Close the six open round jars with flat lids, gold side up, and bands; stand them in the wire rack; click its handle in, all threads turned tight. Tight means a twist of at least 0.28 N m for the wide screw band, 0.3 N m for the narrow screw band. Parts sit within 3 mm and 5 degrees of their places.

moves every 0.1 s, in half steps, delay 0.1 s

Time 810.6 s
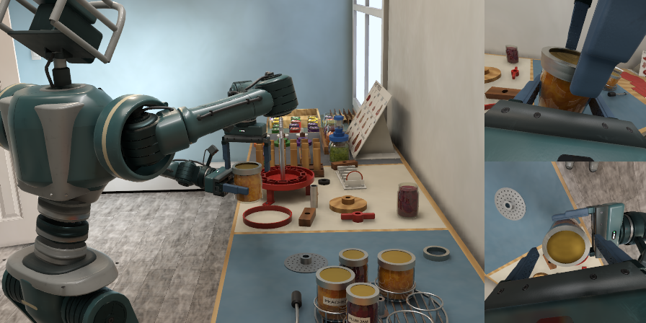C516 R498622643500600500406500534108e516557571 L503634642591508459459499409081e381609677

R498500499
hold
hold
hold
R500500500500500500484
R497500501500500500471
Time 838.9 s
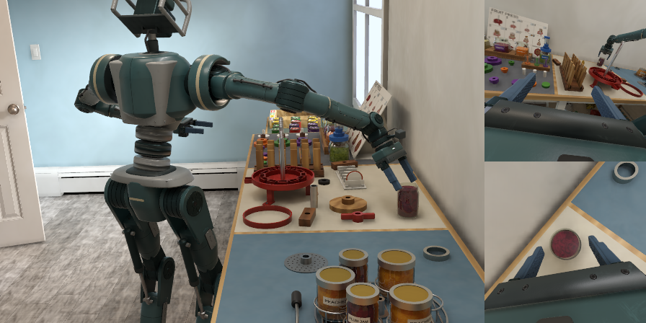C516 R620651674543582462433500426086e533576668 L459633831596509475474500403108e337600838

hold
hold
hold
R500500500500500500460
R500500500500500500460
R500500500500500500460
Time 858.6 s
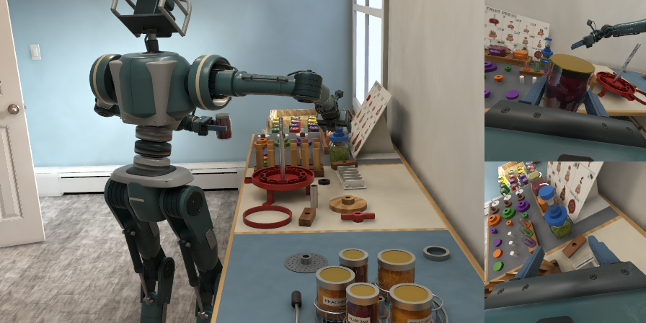C516 R586634793529562573593501462086e546573687 L478633831597509475475500403066e353606843

R588568450483568511500 L427496502e435478481
R596576445485574514500 L425496501e435474479
R595578442486576516500 L437496499e446478479
R583572446487570519500 L456498499e463484485
R570562453490560518500e513520570 L473498499e478490490
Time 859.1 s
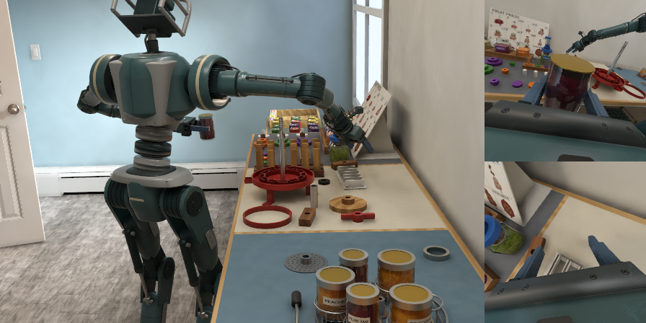C516 R608652780555575538556501417086e550577699 L461632831597509475475500403066e338600838

R550546467493544513500e510514556 L485498499e489494494
R531526479497528508500 Le496498499
R513514488499514504500
R506504496
R499500502500502500500
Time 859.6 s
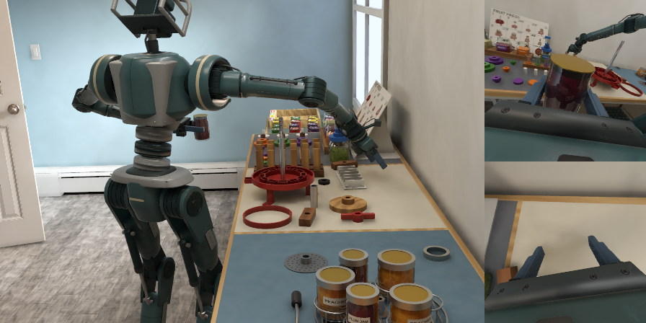C516 R620663772556582514524500403086e553581711 L457632831596509475475500403066e335599837

hold
R500500500
hold
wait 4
B498499500
B491496498
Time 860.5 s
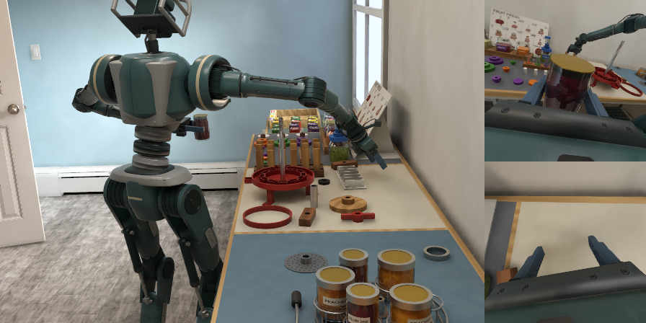C516 R620663772556582513523500403086e553581712 L457632831596509475475500403066e335599837

B481490496
B469485493
L500496494 B459480491
B451476489
B446473488
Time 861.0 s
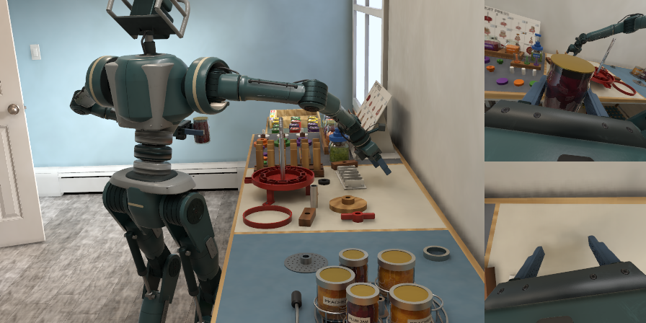C516 R620663752556582512521500402086e551581696 L458633814596509473473500404066e336599825

B442472488
B441471488
B442472488
B446474488
B453477489
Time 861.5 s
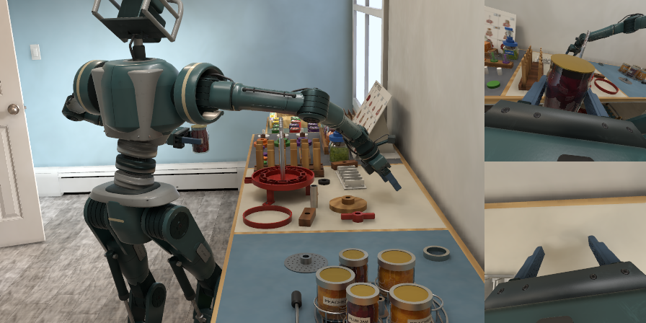C516 R618663708557582509517500401086e547581656 L459632778595509469469500405066e337599795

B461480491
B470485494
B481491496
B492496498
B494496498
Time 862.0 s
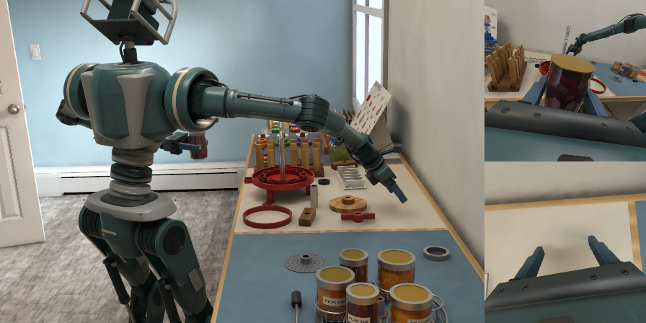C516 R616663684557582508514500401086e543581631 L458632758594509466466500406066e338599776

B487491497
B475484495
B464477492
B455472490
B449469489
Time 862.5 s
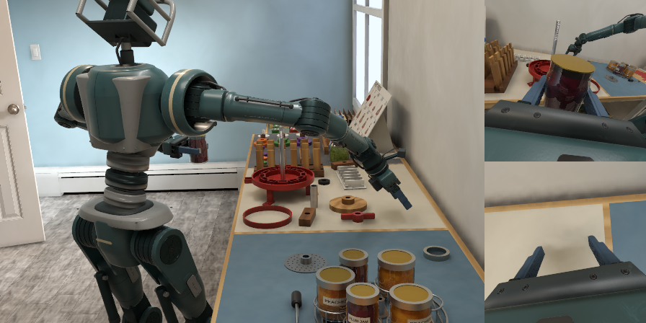C516 R616663667557582507512500401086e542581618 L460633744593509465464500407066e339599765

B445467488
B444465488
B445466488
B449468489
B454471490
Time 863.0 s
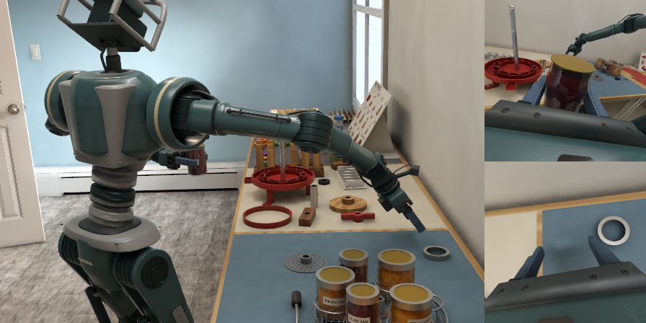C516 R613663624557582504508500400086e537581579 L461632708591509461460500408066e341599735

B461475491
B470481493
B480488495
B491495498
hold
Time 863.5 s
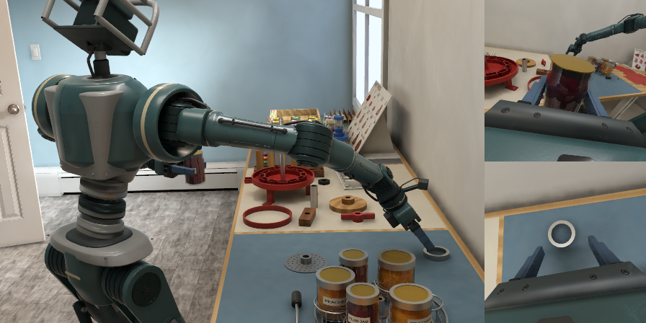C516 R611663599558582503505500400086e533581552 L460632686590509458458500409066e342599715

hold
hold
hold
hold
hold
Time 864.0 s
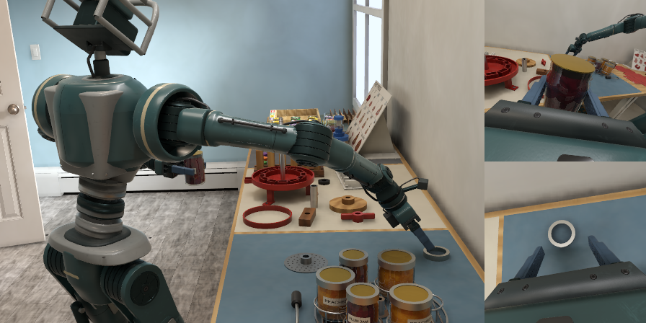C516 R611663600558582503505500400086e533581552 L460632687590509458458500409066e341599715

R506500508 L511498498
R512500515500498500500 L528498493
R511502512 L553500489
L570500487
L580498484
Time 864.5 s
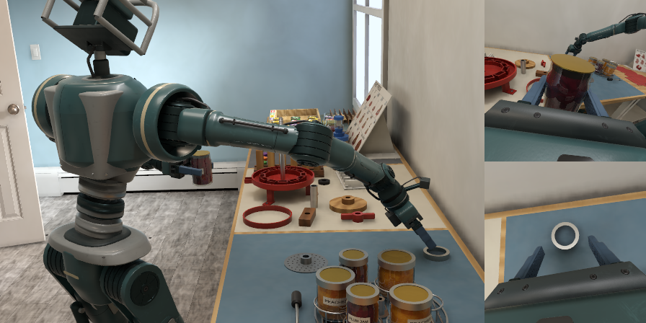C516 R612664602558582503506500400086e534582554 L468633685590509458458500409066e347601715

L583498483
L584498485
L584500485
L584498485
L583498483
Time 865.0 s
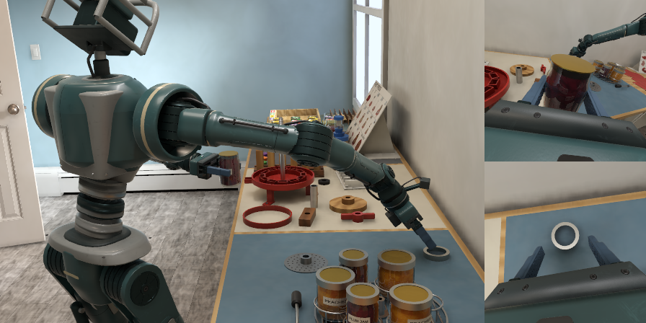C516 R612664602558582503506500400086e534582554 L491633681590509458458500409066e368608717

L582498484
L582500484
L573500486
L560500487
L541498493e543492492
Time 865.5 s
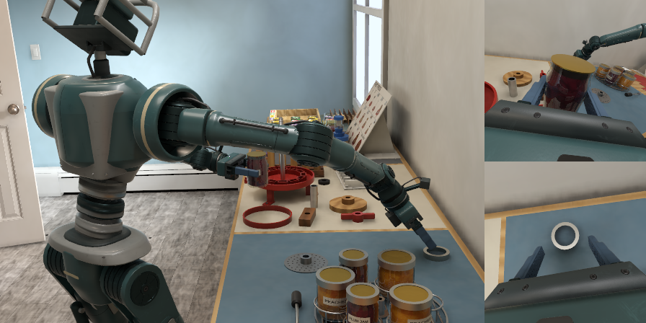C516 R612664601558582503506500400086e534582554 L512633677590509458458499409066e389610713

L525496496e529490497
L511498500e513496498
Le503500499
hold
hold
hold
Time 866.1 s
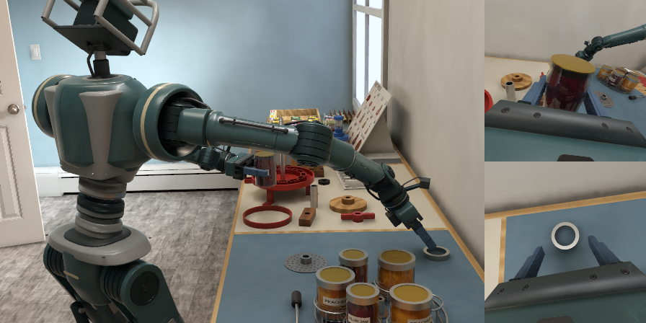C516 R612664601558582503506500400086e534582554 L516633676590509458458500409066e395609712

hold
hold
L499498502
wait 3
R506510500
R515522499
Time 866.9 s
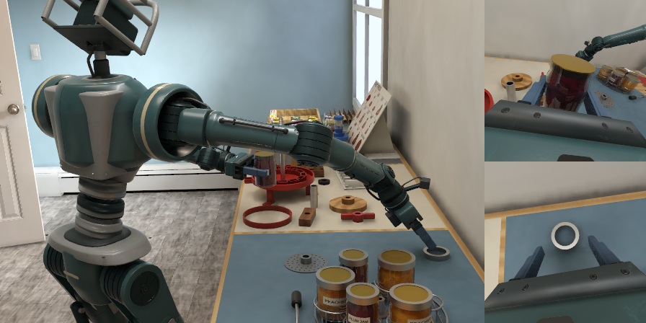C516 R613664601558582503506500400086e534582554 L516633676590509458458500409066e395609712

R523532500
R525534502
R520530503
R516524502
R511514500
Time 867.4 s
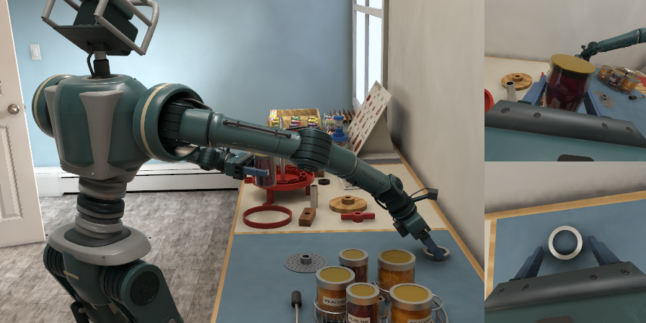C516 R618672602557582503506500400086e534587562 L516633676590509458458500409066e395609712

R506508500
R503504499
hold
R500500500
hold
R500500500500500500460
R500500500500500500460
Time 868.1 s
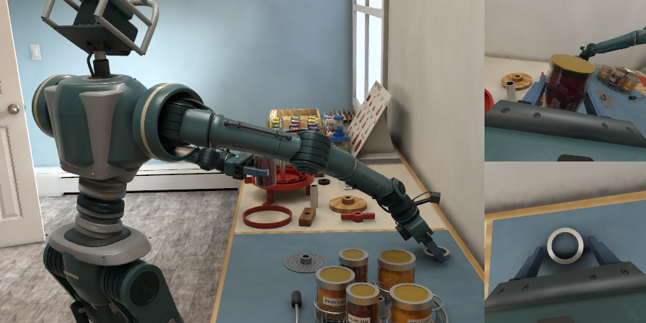C516 R619674602557582503506500400086e534589565 L516633676590509458458500409066e395609712

R500500500500500500460
R500498500500500500460
R501498498500500500460
R501498498500500500490
R498498499500500500490
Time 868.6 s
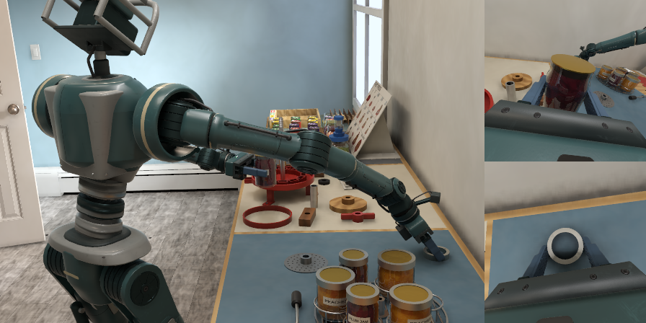C516 R619674602557582503506500400065e534589565 L516633676590509458458500409066e395609712

R498486499500500500490
R497470503500498500500
R484446516500486500500
R464430530500472500500
R441426547502454501500
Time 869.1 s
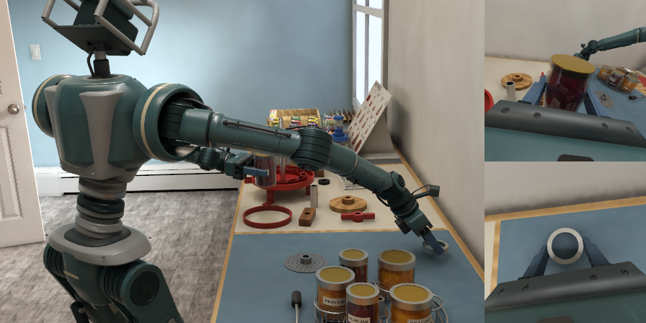C516 R618668603557582505510499401065e534585561 L516633676590509458458499409066e395609712

R422430564502438501500
R413432573500430500500
R410432574500428500500
R408432574499428502500
R404432572499426502500
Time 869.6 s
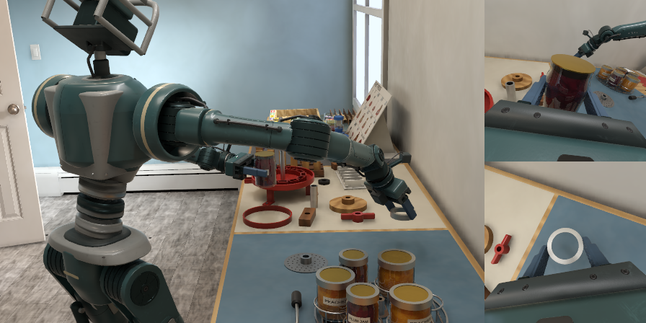C516 R599648619547582534559499420065e531576545 L516633676590509458458500409066e395609712

R404432574501426503500e498482489
R402436573502426501500e503484503
R400440573502424501500
R396444573500424500500
R394446573499422502500
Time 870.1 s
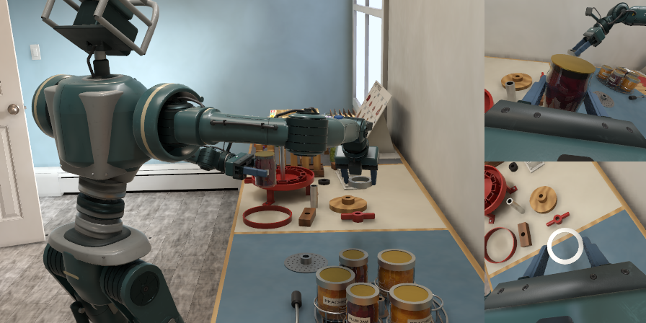C516 R573631638516582555596499474065e530573542 L516633676590509458458500409066e395609712

R394452573499420502500
R395458569502420501500
R391462568502420501500
R391466568500420500500e521492590
R392470566500418500500e516490605
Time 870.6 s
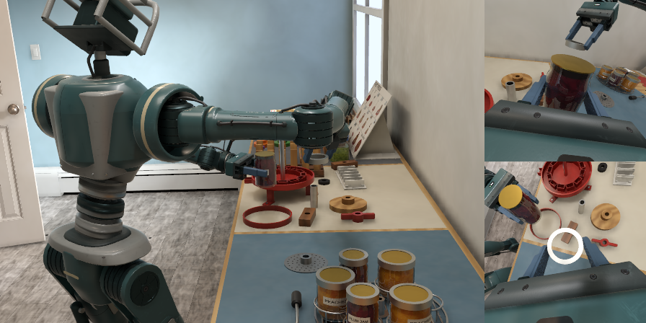C516 R545619656475582552590500544065e535572557 L516633676590509458458500409066e395609712

R394470564500418500500e506490615
R398472559500422500500e498494618
R412480552500434500500e490492607
R430490541500446500500
R455504526502464501500
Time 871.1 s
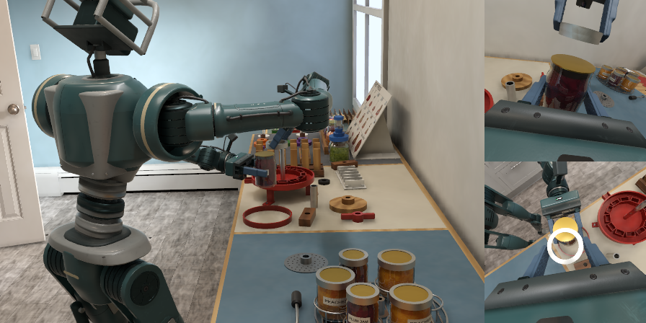C516 R518612673447582522539500592065e536570586 L516633676590509458458500409066e395609712

R473514516502478501500
R489518507500490500500 L500498500
R497514503
hold
hold
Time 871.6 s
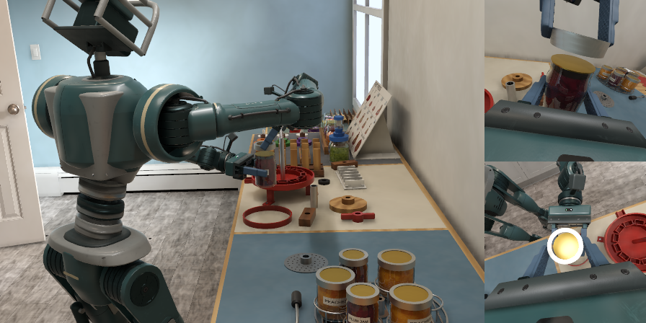C516 R512615677444582511520500598065e534571596 L516633676590509458458500409066e395609712

hold
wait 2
R498504499
R498508499
R498514499
R500514500
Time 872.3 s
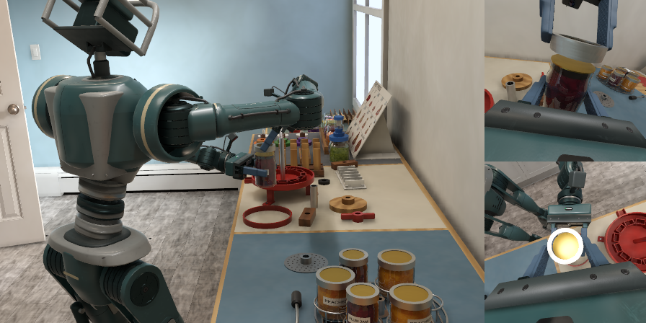C516 R511616677444582511520500598065e534571596 L516633676590509458458500409066e395609712

R500512500
R500508500
R500506500
hold
R497502501
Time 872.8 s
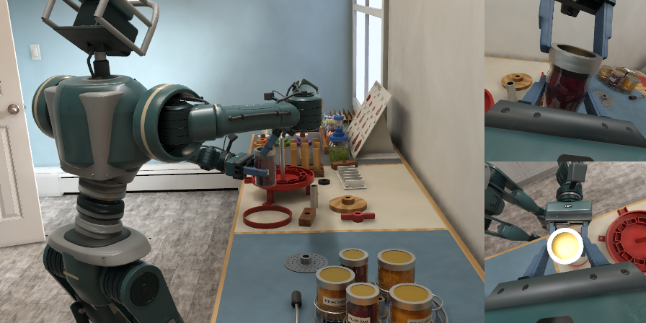C516 R512619677444582512520500598065e534573596 L516633676590509458458500409066e395609712

hold
R496502499
R499502496
hold
R503500499
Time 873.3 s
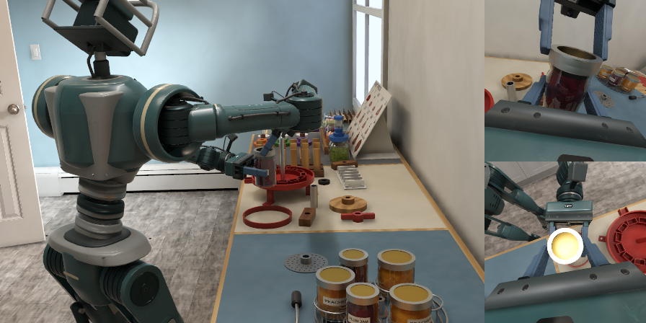C516 R511619677444582512520500598065e534573596 L516633676590509458458500409066e395609712

R502500501
hold
hold
R500500500
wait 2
R498506499
R498510499500502500500
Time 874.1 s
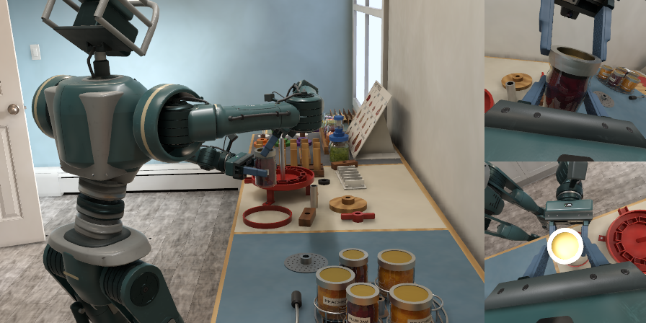C516 R512620677444582512520500598065e534573596 L516633676590509458458500409066e395609712

R500508500500512500500
R500504500500524500500
R500502500500536500500
R500502500500542500500
R502502501498546499500
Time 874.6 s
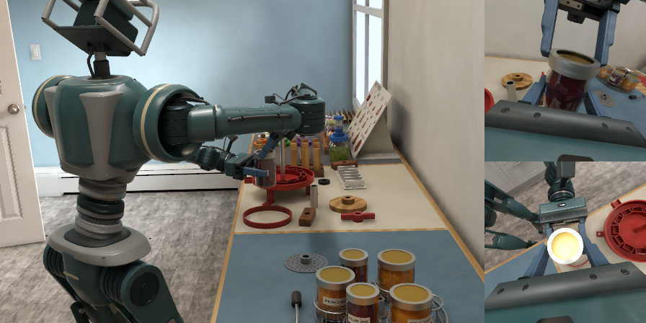C516 R511621677447582523539500592065e535574591 L516633676590509458458500409066e395609712

R502502501498546499500
R500504500500538500500
R501504498500526500525
hold
hold
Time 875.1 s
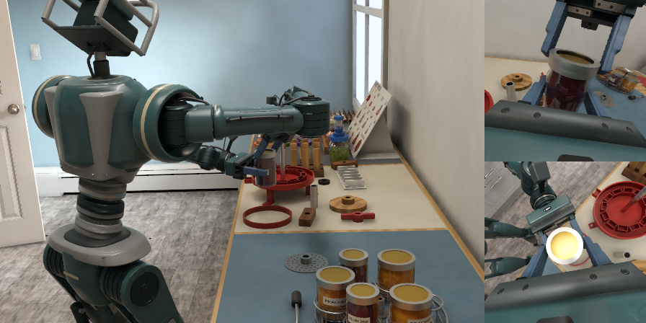C516 R511621677456582538566500575074e537573581 L516633676590509458458500409066e395609712

hold
hold
hold
R500500500499500497500
R500500500493502491500
R498500499483500481500
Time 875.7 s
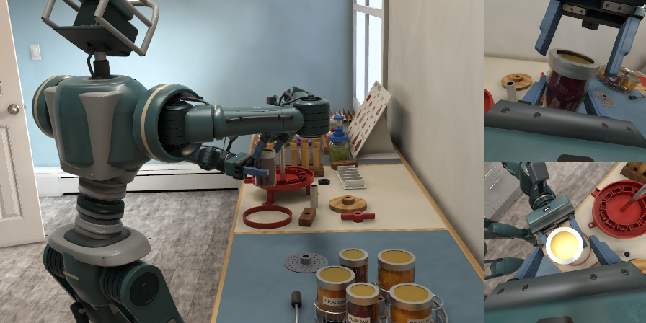C516 R512621677457582538566500575090e537573581 L516633676590509458458500409066e395609712

R498500499470498466500e490450558
R498500499460494452500
R501496498460480445500
R501496496467458450500
R501498498480434467500
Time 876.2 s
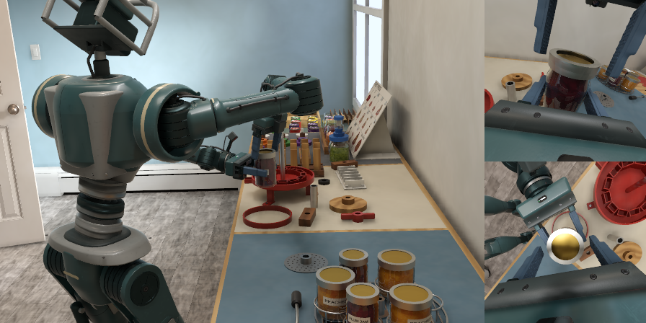C516 R511621677486598511561499579090e533561597 L516633676590509458458500409066e395609712

R500500500493414485500
R501502498499404496500
R501502498500402500500e501500498
R498504499500404500500
R497502501500404500500
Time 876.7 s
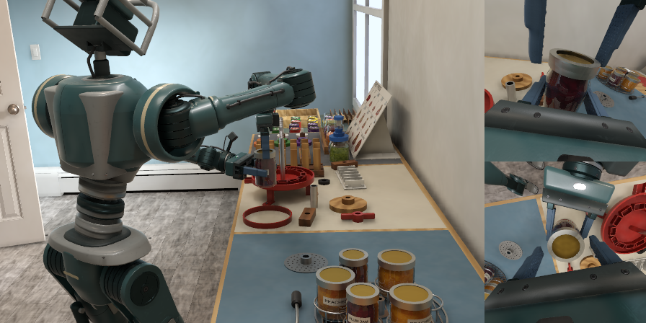C516 R512621676500600500489500599090e530559604 L516633676590509458458500409066e395609712

R498502499500402500500
R500502500500404500500
R500502500500416500500
R500502500500430500500
R500500500500450500500
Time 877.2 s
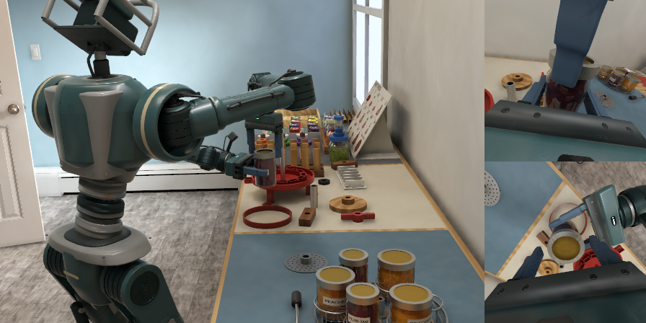C516 R512622677500600500418500557090e531561604 L516633676590509458458500409066e395609712

R500500500500468500500
R500500500500484500500
hold
hold
hold
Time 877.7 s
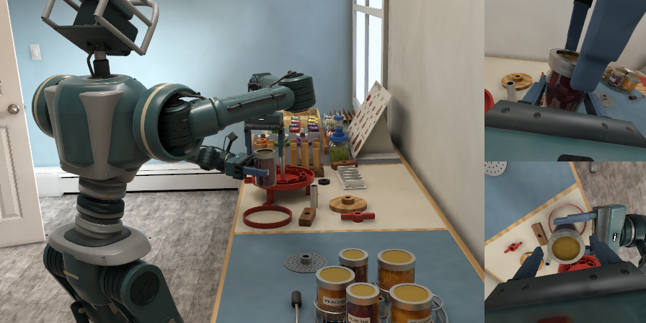C516 R512622677500600500406500533090e531562604 L516633676590509458458500409066e395609712

hold
R498498499500500500485
R498496499500500500471
hold
hold
hold
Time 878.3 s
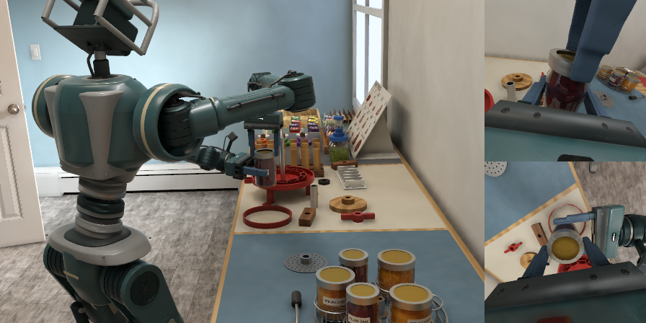C516 R511622677500600500406500533065e531562604 L516633676590509458458500409066e395609712

R502500501500504500493
R502500501500524500493
R500500500500550500504e498488499
R500500500501578498500
R500500500501600498500
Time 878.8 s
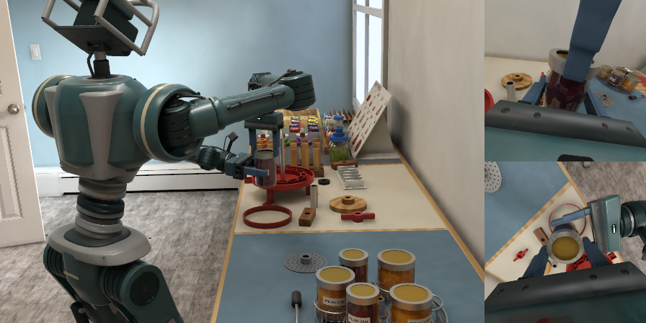C516 R512622677500600500417500556065e531561604 L516633676590509458458499409066e396609712

R500500500500612500500
R502500501500616500500
R502500501500616500500
R500500500500614500500
R501500498501614498500e498486499
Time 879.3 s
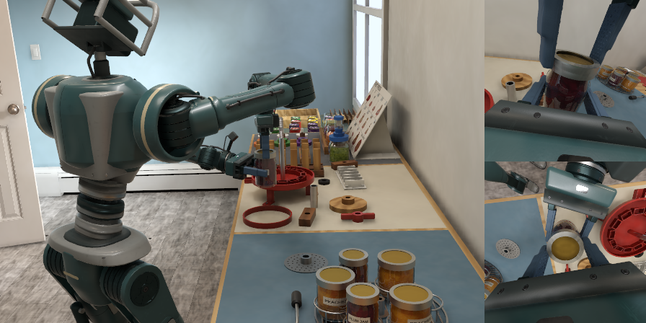C516 R511622677500600500504500600065e530560605 L516633676590509458458499409066e396609712

R501500498501614498500
R502500501500614500500
R502500501500616500500 L497498501500500500500
R501500498500616500500
R501500498500614500500
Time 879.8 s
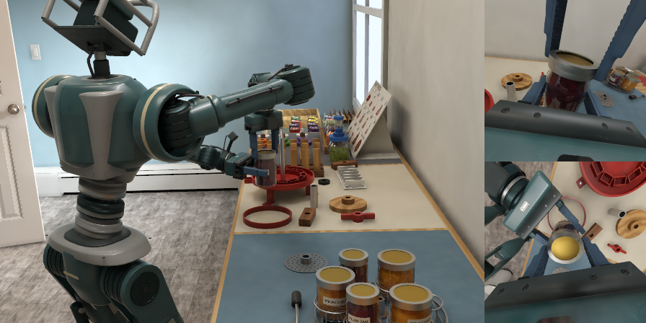C516 R511622677500600500589500546065e530558605 L516633676590510458458500409066e396608712

R501500498498614499500e497488503
R500500500498614499500
R500500500499616497500
R501500498501616498500
R501500498500614500500e496484501
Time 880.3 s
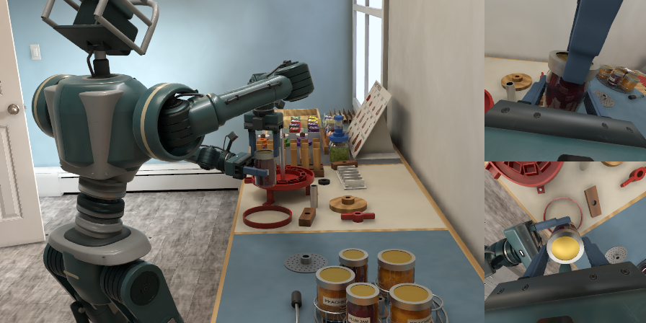C516 R511622677500600500584500446065e529555605 L516633676590509458458500409066e395608712

R500500500500614500500
R500500500498614499500 L499498502
R500500500498614499500
R500500500500614500500
R500500500500616500500
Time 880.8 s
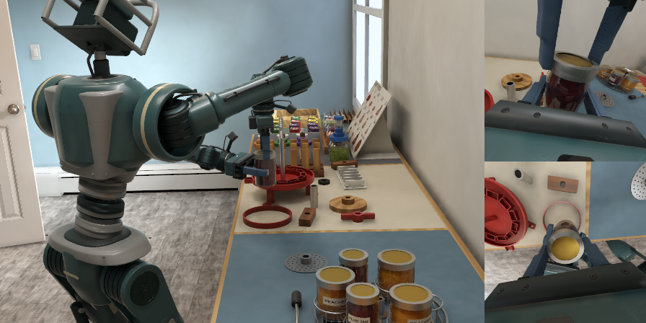C516 R512623677500600500497500400065e528552605 L516633676590509458458500409066e395608712

R498500499500616500500e492480504
R500500500500610500500
R500498500500590500500
R500500500500568500510
R500500500501538498509
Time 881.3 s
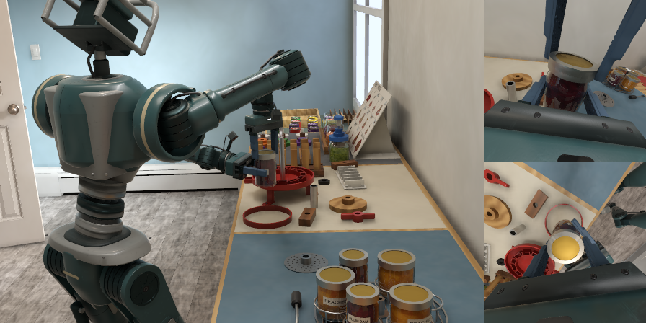C516 R512623677500600500418500443065e527548606 L516633676590509458458500409066e395608712

hold
hold
R500500500498496499500
R500500500498476499500
R498500499500450500500
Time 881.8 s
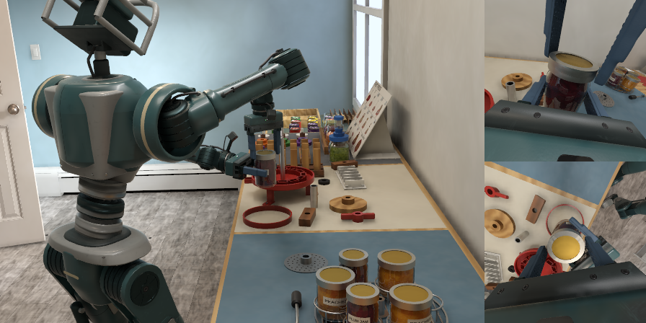C516 R512623677501600500413500450074e527547606 L516633676590509458458500409066e395608712

R501500498500422500500
R500498500499400502500
R500500500499388502500
R500500500500386500500
R498500499500386500500e503508499
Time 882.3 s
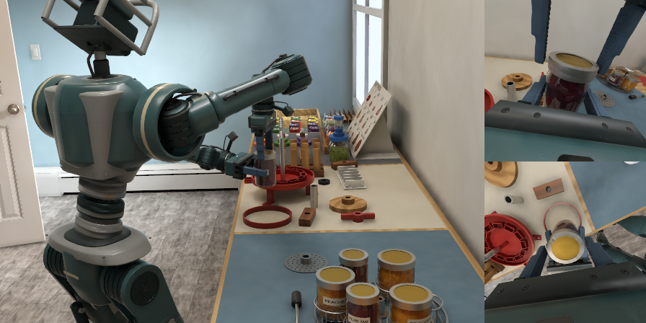C516 R512623677500600500477500403074e528551606 L516633676590509458458500409066e395608712

R498500499500394500500
R500500500500432500500
hold
R500500500500496500500
hold
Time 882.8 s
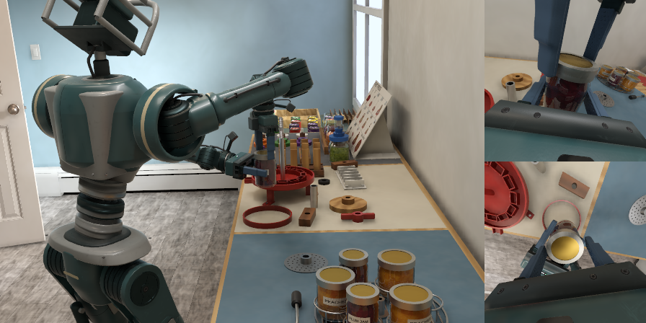C516 R512623677500600500538500407074e529553605 L516633676590509458458500409066e395608712

hold
R500500500500454500500
R500500500500408500500
R501500498500388500500
R500498500500386500500e503508497
R498500499500386500500
